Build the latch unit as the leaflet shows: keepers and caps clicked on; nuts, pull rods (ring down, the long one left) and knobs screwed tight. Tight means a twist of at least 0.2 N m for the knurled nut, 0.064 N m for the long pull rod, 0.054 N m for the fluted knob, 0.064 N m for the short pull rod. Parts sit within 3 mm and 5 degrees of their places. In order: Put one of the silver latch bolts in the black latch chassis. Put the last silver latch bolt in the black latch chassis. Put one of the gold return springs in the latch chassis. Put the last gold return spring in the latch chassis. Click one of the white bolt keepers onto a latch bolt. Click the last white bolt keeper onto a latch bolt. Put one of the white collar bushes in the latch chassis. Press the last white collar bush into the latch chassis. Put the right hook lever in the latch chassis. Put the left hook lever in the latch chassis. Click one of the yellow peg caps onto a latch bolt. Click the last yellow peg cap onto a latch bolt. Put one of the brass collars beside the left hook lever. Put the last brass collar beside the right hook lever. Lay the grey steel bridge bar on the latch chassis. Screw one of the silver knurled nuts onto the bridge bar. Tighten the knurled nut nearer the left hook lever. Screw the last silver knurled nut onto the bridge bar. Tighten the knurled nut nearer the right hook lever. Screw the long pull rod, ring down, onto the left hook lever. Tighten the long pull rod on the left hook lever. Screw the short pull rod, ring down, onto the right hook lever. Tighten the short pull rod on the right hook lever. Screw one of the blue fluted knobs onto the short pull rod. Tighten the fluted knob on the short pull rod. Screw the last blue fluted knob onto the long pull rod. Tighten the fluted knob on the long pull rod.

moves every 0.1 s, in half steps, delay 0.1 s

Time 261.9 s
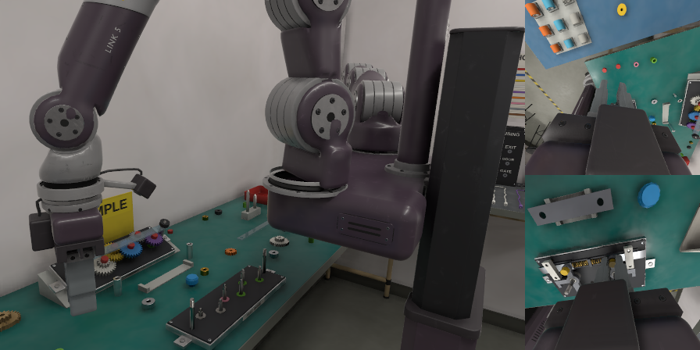C514 R575601598500600501552499585013e571494550 L444569358501600500448500585020e479454374

R501498497
hold
hold
R502498499500500500515
R502498499500500500514
hold
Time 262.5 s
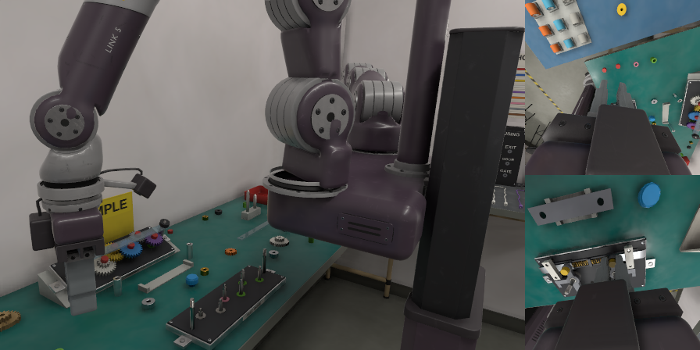C514 R575601598500600501552500585027e571493550 L444569358501600500448500585020e479454374

hold
R499492498
R499460498
R492432498
R450436489
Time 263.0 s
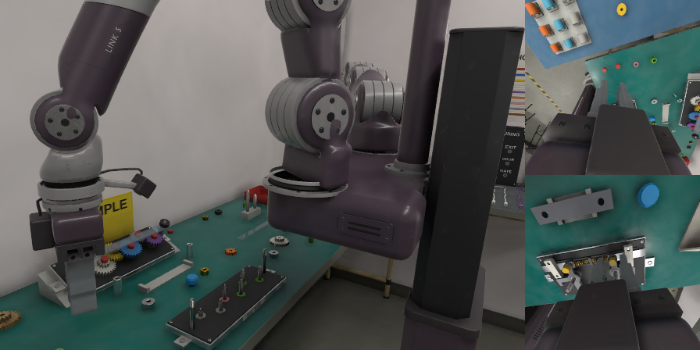C514 R575598598500600501552499585027e571491550 L444569358501600500448500585020e479454374

R406460480
R382482479499500503500
R374496479
R372502478
R373502477
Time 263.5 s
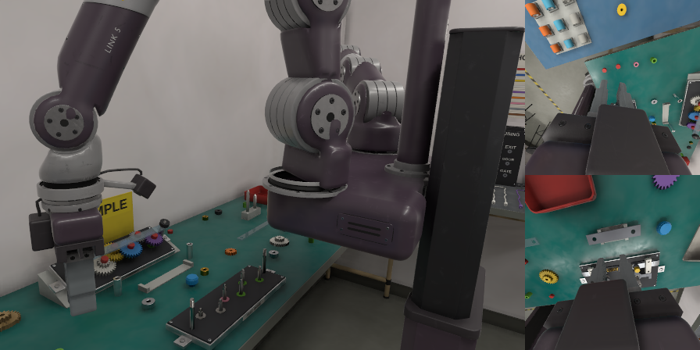C514 R550589595499600501552499585027e557481546 L444569358501600500448500585020e479454374

R373502477501500502500
R373502477502498503500
R373502477
R372502476
R376504466499500503500
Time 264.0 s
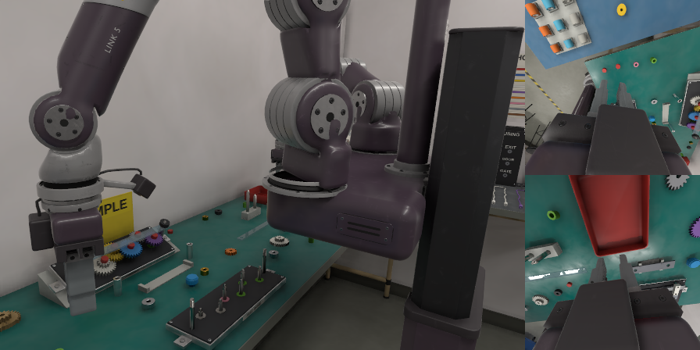C514 R516590589499600502551499586027e536484542 L444569358501600500448500585020e479453374

R381504456500500504500
R389504439
R398504423
R406504411
R415504405502500503500
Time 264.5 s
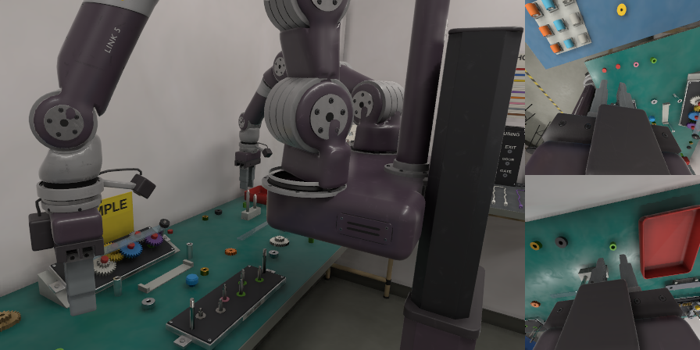C514 R484591575497600502551499586027e518488533 L444569358501600500448500585020e479453374

R417504401
R420506402499500503500
R425512410
R437518424499500503500
R462526453
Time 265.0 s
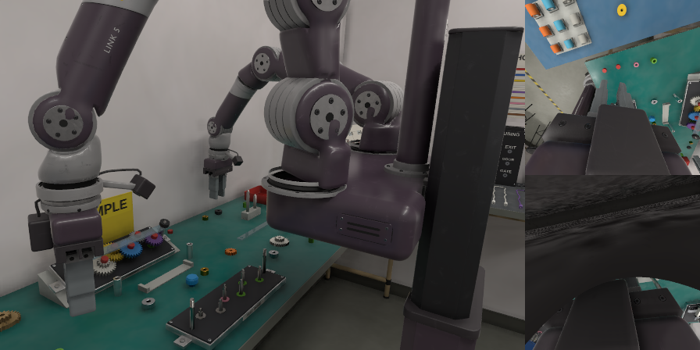C514 R462593550496600504552499586027e504487518 L444569358501600500448500585020e479453374

R486528478
R498518494
hold
hold
hold
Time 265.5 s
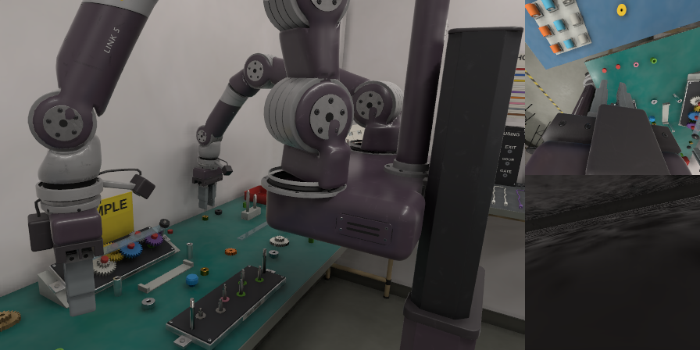C514 R456598544495600503552500586027e500492515 L444569358501600500448500585020e479453374

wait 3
R504500502
hold
R503498501
hold
hold
R502518499500500500506
